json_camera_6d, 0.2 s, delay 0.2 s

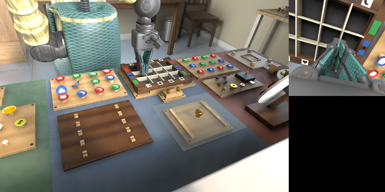R -7 -108 712, -6 79 61, -91 21 -36, 2. Camera 381, 7 -79 -61
{"arm": {"position": [-0.007, -0.108, 0.712], "rotation": [0.417, 0.576, -0.703, -0.907, 0.215, -0.362], "gripper": 0.002}}

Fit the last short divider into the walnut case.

{"arm": {"position": [-0.007, -0.107, 0.712], "rotation": [0.419, 0.576, -0.702, -0.906, 0.217, -0.362], "gripper": 0.014}}
